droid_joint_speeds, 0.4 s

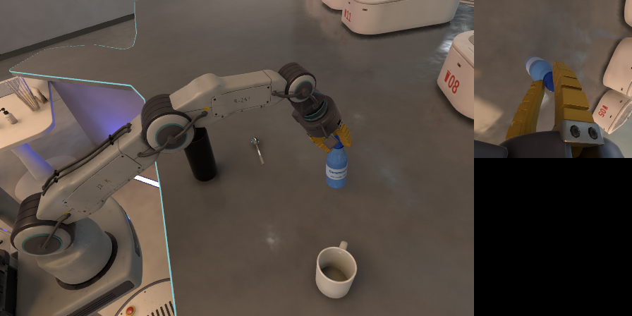R joints 12 59 38 52 -90, 743 -140 183, 49 -10 -86, 85 -17 50, 31. Torso joints 542. Camera 301 -509 686, 28 67 -69, 85 -50 -14

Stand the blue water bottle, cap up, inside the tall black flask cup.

[-0.23, -0.59, 0.75, -0.16, 0.01, 0.96, 0.000]
